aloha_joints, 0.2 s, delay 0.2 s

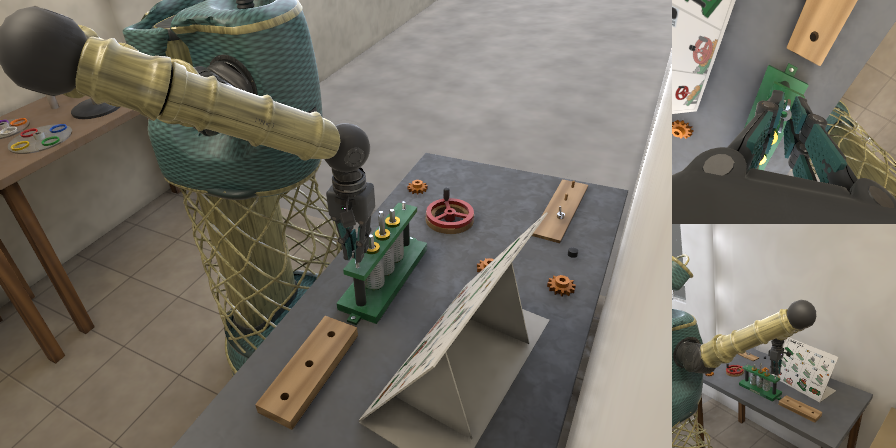R joints 154 53 16 134 -74 -57 -46, 517 -325 182, 0 1 -100, -99 -16 0, 13. Torso joints 646. Base. Camera 982 -1029 862, -47 65 -59, 85 52 -10
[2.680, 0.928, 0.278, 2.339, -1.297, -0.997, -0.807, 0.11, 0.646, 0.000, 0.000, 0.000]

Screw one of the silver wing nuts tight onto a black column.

[2.671, 0.928, 0.270, 2.342, -1.317, -0.988, -0.793, 0.00, 0.646, 0.000, 0.000, -0.001]
